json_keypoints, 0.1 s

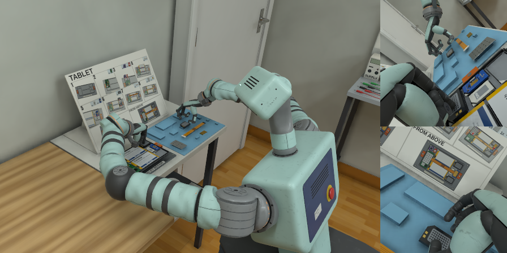R 639 -267 21, 0 33 -94, 100 1 0, 20, tips 14 17 90, 14 61 92, 5 36 62. L 659 -29 25, 3 -33 -94, -8 94 -33, 0, tips 18 -37 67, 14 -40 105, 5 -37 62. Base. Camera -104 866 814, 46 -73 -52, -81 -58 10
{"right": {"points": [638.9, -307.2, 133.7, 618.7, -267.3, 20.6, 658.3, -267.0, 20.5], "thumb": [14.1, 16.5, 90.2], "index": [13.7, 61.3, 91.7], "middle": [5.1, 36.2, 62.1]}, "left": {"points": [655.0, 9.8, 138.0, 657.9, -20.1, 21.4, 659.6, -38.9, 27.9], "thumb": [17.8, -37.2, 67.3], "index": [14.4, -40.3, 104.6], "middle": [5.2, -36.7, 62.3]}, "base": [0.0, 0.0, 0.000]}

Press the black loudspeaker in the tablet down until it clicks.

{"right": {"points": [639.9, -308.5, 130.7, 619.0, -269.2, 17.5, 659.0, -268.9, 17.3], "thumb": [14.0, 16.5, 90.2], "index": [13.4, 61.4, 91.7], "middle": [5.1, 36.3, 61.8]}, "left": {"points": [655.6, 9.2, 123.9, 658.0, -19.9, 7.0, 659.6, -38.8, 13.5], "thumb": [17.8, -37.3, 67.4], "index": [14.3, -40.0, 104.9], "middle": [5.1, -36.1, 62.5]}}
